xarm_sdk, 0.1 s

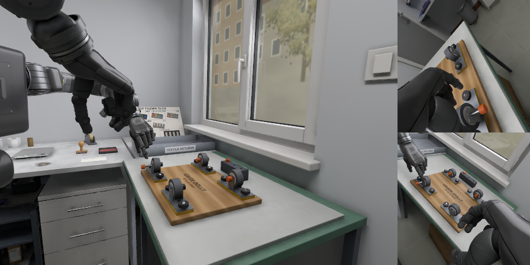R 426 -133 285, -20 24 -95, 65 76 6, 37, tips 15 21 124, 24 72 125, 6 73 125, -10 40 66, -22 39 59. L 392 268 129, 17 10 -98, -51 86 0, 54, tips 15 0 125, 15 -94 126, 7 -44 74, -10 -40 66, -21 -39 59. Base. Camera 602 -524 335, 1 99 -15, 100 0 2
right.set_servo_cartesian([426.0, -133.3, 285.3, 176.6, -17.8, 140.7])
right.set_gripper_position(326)
right.move_thumb(14.8, 20.9, 124.4)
right.move_index(23.5, 72.4, 125.5)
right.move_middle(6.0, 72.9, 124.9)
right.move_ring(-9.6, 40.2, 65.7)
right.move_little(-21.6, 39.3, 59.0)
left.set_servo_cartesian([391.8, 267.7, 128.6, -179.7, 11.4, -149.2])
left.set_gripper_position(479)
left.move_thumb(15.0, -0.1, 124.8)
left.move_index(14.7, -94.5, 126.0)
left.move_middle(6.6, -43.9, 74.1)
left.move_ring(-9.8, -40.0, 65.8)
left.move_little(-21.5, -38.9, 59.4)
base.move(0.0, 0.0, 0.0)

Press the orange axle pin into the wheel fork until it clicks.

right.set_servo_cartesian([426.4, -133.4, 285.2, 176.6, -17.8, 140.7])
right.set_gripper_position(325)
right.move_thumb(14.4, 20.9, 124.2)
right.move_index(23.7, 72.0, 125.7)
right.move_middle(6.1, 72.2, 125.0)
right.move_little(-21.3, 39.3, 58.7)
left.set_servo_cartesian([395.8, 268.9, 141.0, -179.6, 8.9, -131.2])
left.set_gripper_position(606)
left.move_thumb(15.0, 10.9, 123.8)
left.move_index(14.8, -103.5, 124.4)
left.move_middle(6.6, -43.9, 73.7)
left.move_ring(-9.9, -39.9, 65.8)
left.move_little(-21.3, -39.0, 59.5)
base.move(0.1, 0.1, 0.0)
